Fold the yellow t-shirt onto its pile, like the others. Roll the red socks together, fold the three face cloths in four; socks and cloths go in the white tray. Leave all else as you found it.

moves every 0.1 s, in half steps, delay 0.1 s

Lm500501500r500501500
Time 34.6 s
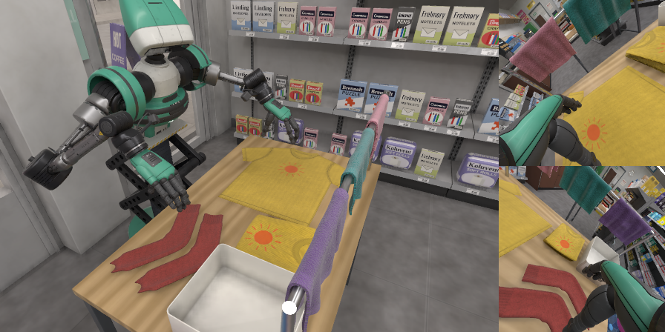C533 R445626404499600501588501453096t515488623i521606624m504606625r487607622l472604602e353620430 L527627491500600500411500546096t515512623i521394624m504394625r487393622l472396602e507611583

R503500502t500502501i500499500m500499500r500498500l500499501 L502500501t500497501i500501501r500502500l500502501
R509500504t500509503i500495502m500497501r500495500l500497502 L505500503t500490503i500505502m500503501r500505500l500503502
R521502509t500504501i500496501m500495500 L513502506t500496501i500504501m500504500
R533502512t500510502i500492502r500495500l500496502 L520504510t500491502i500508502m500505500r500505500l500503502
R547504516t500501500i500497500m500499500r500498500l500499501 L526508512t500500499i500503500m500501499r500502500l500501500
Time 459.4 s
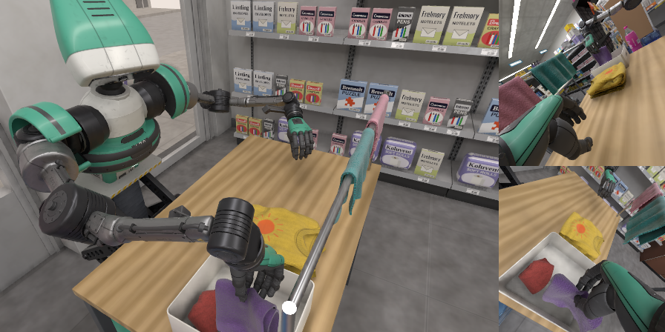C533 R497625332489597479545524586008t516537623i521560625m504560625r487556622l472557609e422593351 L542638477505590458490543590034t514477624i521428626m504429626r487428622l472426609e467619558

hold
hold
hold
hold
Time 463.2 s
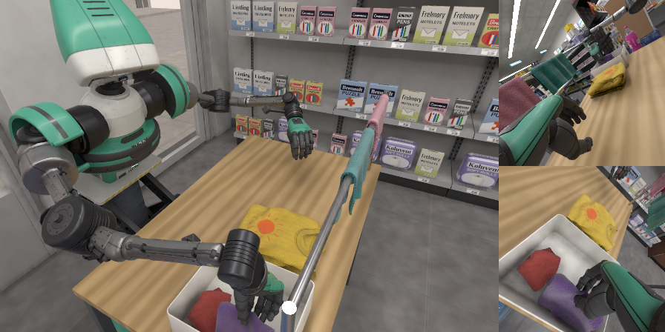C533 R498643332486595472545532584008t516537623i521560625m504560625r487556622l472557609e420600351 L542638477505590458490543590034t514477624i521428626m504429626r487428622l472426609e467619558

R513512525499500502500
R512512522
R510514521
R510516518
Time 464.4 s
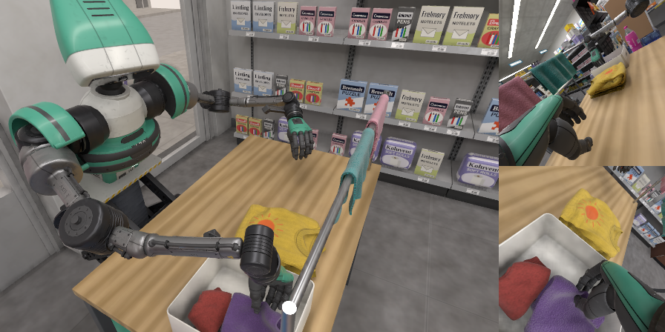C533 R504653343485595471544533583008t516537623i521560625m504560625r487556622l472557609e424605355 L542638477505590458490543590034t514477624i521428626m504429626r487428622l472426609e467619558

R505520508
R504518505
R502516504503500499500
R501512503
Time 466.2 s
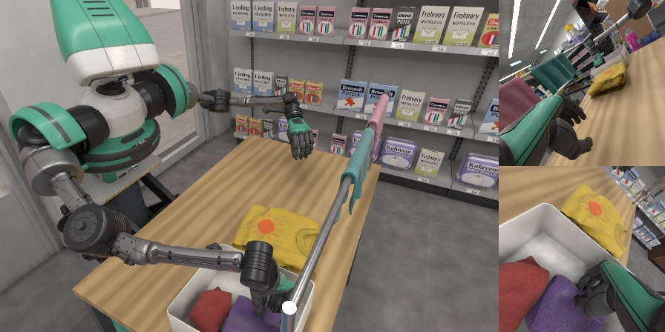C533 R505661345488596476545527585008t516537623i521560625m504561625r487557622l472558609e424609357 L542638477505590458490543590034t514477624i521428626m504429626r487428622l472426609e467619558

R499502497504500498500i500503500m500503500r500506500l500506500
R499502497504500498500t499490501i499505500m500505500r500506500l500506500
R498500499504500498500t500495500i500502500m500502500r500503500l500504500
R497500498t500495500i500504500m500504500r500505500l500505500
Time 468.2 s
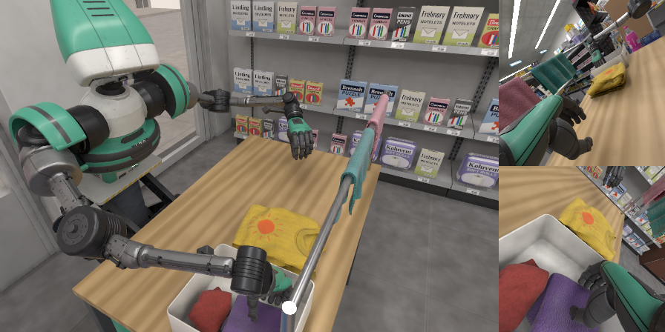C533 R504655344492599486547516587043t515518624i521575625m504576625r487576622l473578609e422609355 L542638477505590458490543590034t514477624i521428626m504429626r487428622l472426609e467619558

R497454501
R496450500501500498500
R496450500e495478490
R496450500503500499500
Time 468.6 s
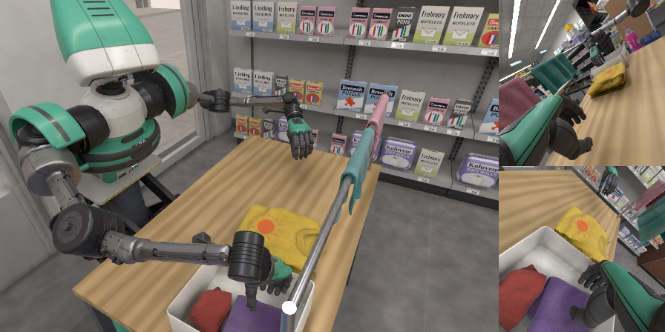C533 R504646344493599486547515587043t515518624i521575625m504576625r487576622l473578609e421606354 L542638477505590458490543590034t514477624i521428626m504429626r487428622l472426609e467619558

R496452500
R494456501
R497458501
R497464501
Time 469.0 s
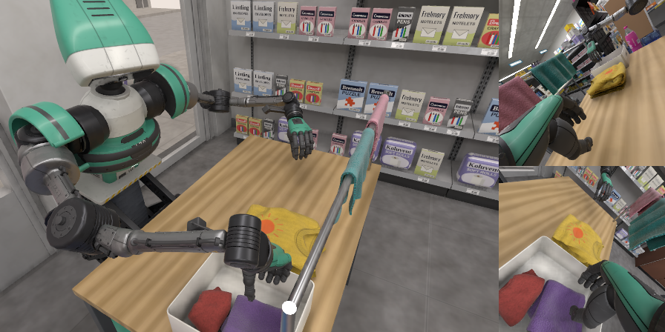C533 R503636344493599487547515587043t515518624i521575625m504576625r487576622l473578609e421602352 L542638477505590458490543590034t514477624i521428626m504429626r487428622l472426609e467619558

R497470501501500498500
R497478501
R497486501
R500492500
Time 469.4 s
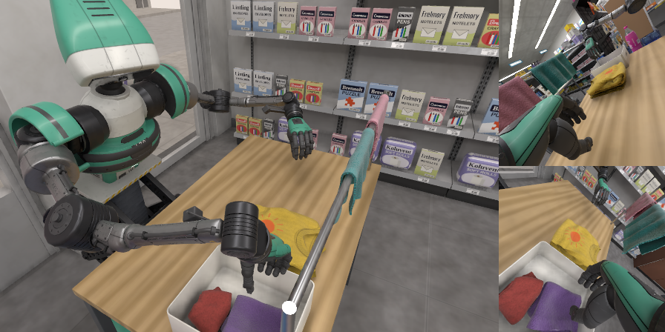C533 R503631344494599488547514587043t515518624i521575625m504576625r487576622l473578609e421599352 L542638477505590458490543590034t514477624i521428626m504429626r487428622l472426609e467619558

hold
hold
hold
R498504499t500501500r500498500l500498500
R499508497499500502500t500505500i500497500m500499500r500495500l500496500
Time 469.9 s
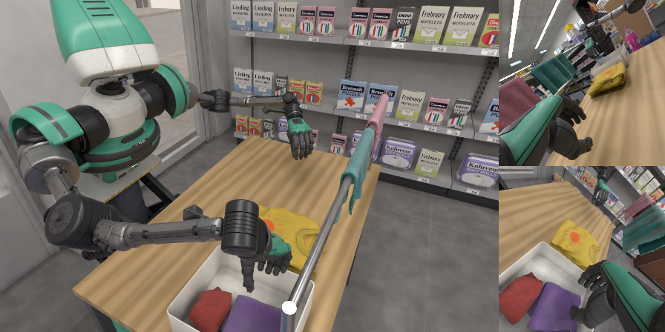C533 R503630344494599488547514587043t515518624i521575625m504576625r487576622l473578609e421599352 L542638477505590458490543590034t514477624i521428626m504429626r487428622l472426609e467619558

R499516494496500502500t500502500i500498500m500498500r500498500l500499500
R502522494496500502500t500504500i500495500m500495500r500495500l500496500
R501528491496500502500t500503500i500495500m500495500
R502532489493500503500i500495500m500495500r500495500l500496500
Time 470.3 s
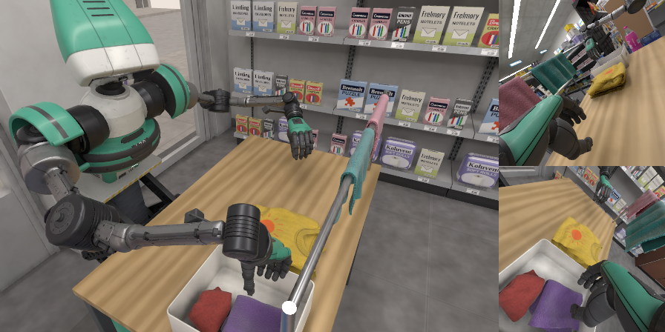C533 R503633343493599486547516587037t515521624i521573625m504574625r487573622l473575609e422600352 L542638477505590458490543590034t514477624i521428626m504429626r487428622l472426609e467619558

R501538487492500505500t500503500i500496500m500495500l500496500
R503540488493500503500t499503500i500495500m500495500r500496500l500495500
R502542489493500503500m500496500
R500542488493500503500t500503500i500496500m500495500r500496500l500496500
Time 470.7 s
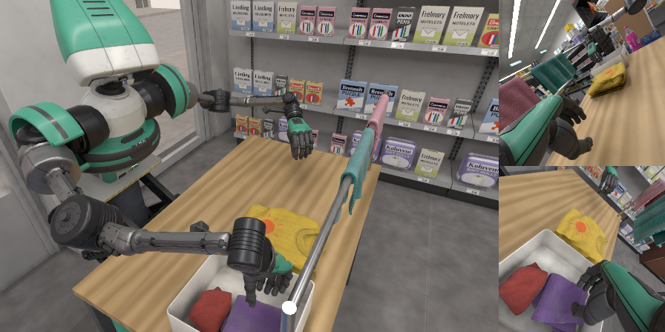C533 R503640341490598482546521586027t515524624i521567625m504567625r487567622l473569609e423601353 L542638477505590458490543590034t514477624i521428626m504429626r487428622l472426609e467619558

R500540488493500503500t500503500
R502536489493500503500t500504500i500496500m500496500r500496500l500496500
R500534493t500504500
R500530496496500502500t500504500
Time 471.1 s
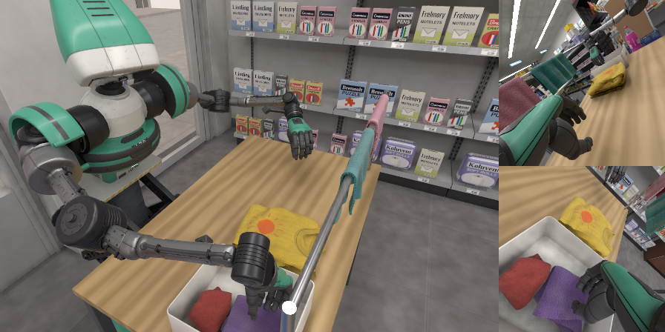C533 R503649338488597477545526585019t515528624i521562625m504562625r487563622l473565609e424603355 L542638477505590458490543590034t514477624i521428626m504429626r487428622l472426609e467619558

R499528497t500504500
R499524497497500501500t500501500i500498500m500499500
R498522499t500505499i500496499m500498499
R500520500t500501500i500499500m501500500
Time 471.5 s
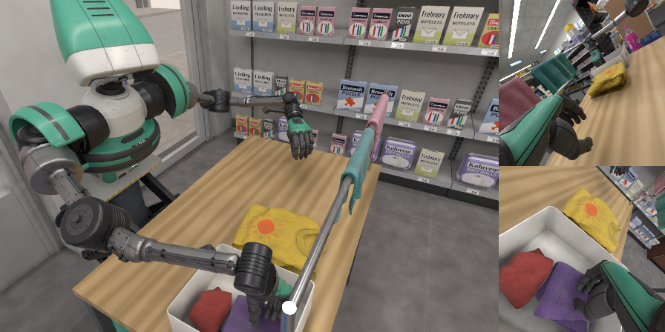C533 R503655338487596475545528585013t515532624i521560625m504561625r487561622l473563609e424604356 L542638477505590458490543590034t514477624i521428626m504429626r487428622l472426609e467619558

R500520500499500502500i500502500
R498518499m500501501
R498514499
R498510499498500499500
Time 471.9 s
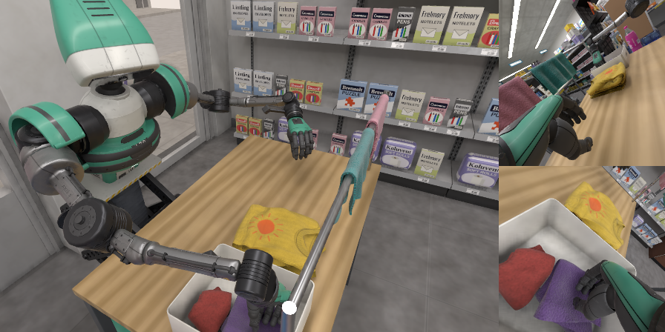C533 R503659337486596475545529584011t515533624i521560625m504560625r487561622l473563609e425606357 L542638477505590458490543590034t514477624i521428626m504429626r487428622l472426609e467619558

R499504497
R498500496
R494500494
R490500493m500500499
